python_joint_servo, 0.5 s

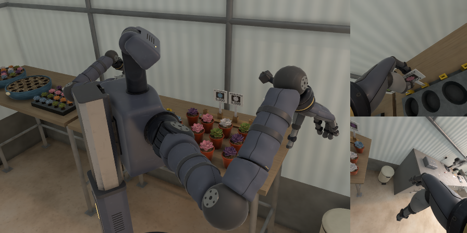R joints 62 100 -19 113 101 -92 20, 364 -450 389, 0 0 -100, 100 0 0, 96, tips 15 -12 123, 21 106 124, 4 106 125, -13 107 122, -28 104 102. L joints 112 129 -94 99 76 -66 4, 239 717 161, 3 1 -100, -82 -58 -3, 16, tips 15 -31 125, 24 -63 126, 7 -62 125, -10 -40 62, -21 -39 57. Torso joints 649. Base. Camera -246 -939 875, 36 79 -49, 89 -44 -6
right.servo_j([1.087, 1.753, -0.329, 1.977, 1.769, -1.614, 0.342])
right.gripper.move(0.096)
right.move_thumb(0.015, -0.012, 0.123)
right.move_index(0.021, 0.106, 0.124)
right.move_middle(0.004, 0.106, 0.125)
right.move_ring(-0.013, 0.107, 0.122)
right.move_little(-0.028, 0.104, 0.102)
left.servo_j([1.948, 2.249, -1.638, 1.724, 1.328, -1.157, 0.077])
left.gripper.move(0.016)
left.move_thumb(0.015, -0.031, 0.125)
left.move_index(0.024, -0.063, 0.126)
left.move_middle(0.007, -0.062, 0.125)
left.move_ring(-0.010, -0.040, 0.062)
left.move_little(-0.021, -0.039, 0.057)
torso.move(0.649)
base.move(0.000, 0.000, 0.000)

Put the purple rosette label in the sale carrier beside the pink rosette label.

right.servo_j([1.087, 1.754, -0.330, 1.977, 1.769, -1.612, 0.341])
left.servo_j([1.913, 2.218, -1.536, 1.736, 1.351, -1.235, 0.105])
left.gripper.move(0.017)
left.move_ring(-0.010, -0.040, 0.066)
left.move_little(-0.021, -0.039, 0.059)
